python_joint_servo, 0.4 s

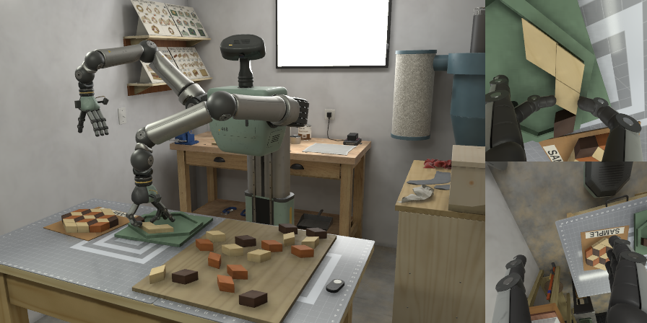R joints -10 137 2 93 -74 45 15, 445 -533 1274, 0 0 -100, 0 100 0, 126, tips 0 -75 145, 23 74 147, 0 74 147, -23 74 147. L joints 103 -10 -124 64 -62 26 -29, 583 -68 997, 1 0 -100, 96 -27 1, 30, tips 0 26 129, 23 -91 138, 0 -22 131, -23 -86 141. Torso joints 835. Base. Camera 1565 1071 1570, -79 -57 -23, -58 81 -2
right.servo_j([-0.178, 2.392, 0.031, 1.620, -1.292, 0.792, 0.259])
right.gripper.move(0.126)
right.move_thumb(0.000, -0.075, 0.145)
right.move_index(0.023, 0.074, 0.147)
right.move_middle(0.000, 0.074, 0.147)
right.move_ring(-0.023, 0.074, 0.147)
left.servo_j([1.791, -0.179, -2.162, 1.113, -1.073, 0.455, -0.500])
left.gripper.move(0.030)
left.move_thumb(0.000, 0.026, 0.129)
left.move_index(0.023, -0.091, 0.138)
left.move_middle(0.000, -0.022, 0.131)
left.move_ring(-0.023, -0.086, 0.141)
torso.move(0.835)
base.move(0.000, 0.000, 0.000)

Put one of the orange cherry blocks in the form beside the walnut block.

right.servo_j([-0.176, 2.390, 0.032, 1.626, -1.292, 0.789, 0.263])
left.servo_j([1.850, -0.105, -2.137, 1.229, -1.080, 0.446, -0.407])
left.gripper.move(0.043)
left.move_thumb(0.000, 0.032, 0.129)
left.move_index(0.023, -0.099, 0.132)
left.move_middle(0.000, -0.029, 0.131)
left.move_ring(-0.023, -0.097, 0.134)
torso.move(0.836)
